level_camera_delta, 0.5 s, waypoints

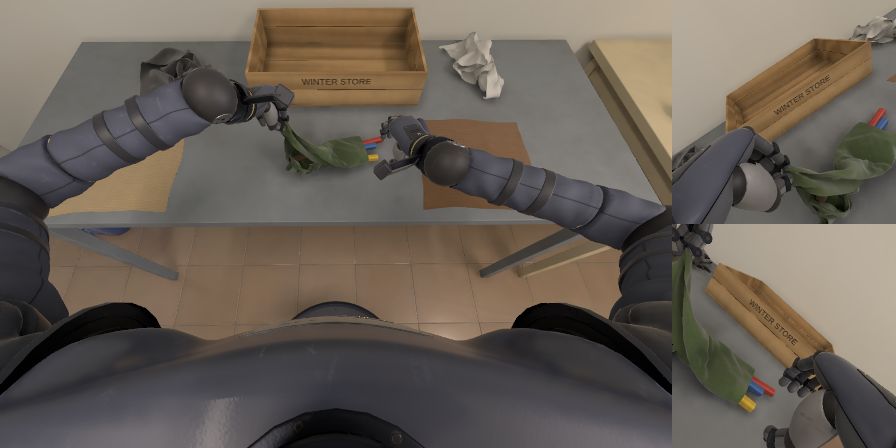R 129 504 425, -8 94 34, -23 -35 91, 50, tips 15 14 124, 21 79 125, 4 79 125, -13 80 122, -28 82 109. L -122 453 440, 18 98 7, -9 9 -99, 0, tips 16 -48 120, 21 -58 126, 4 -51 123, -12 -52 122, -28 -53 110. Base. Head 0 66. Camera 597, 0 91 41, 100 0 0

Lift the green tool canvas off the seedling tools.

R500500500500500500501t500500500i500500500m500500500r500500500l500500500 L500500500t502487494i498514495m500501499r500500500l500500500 B500500500
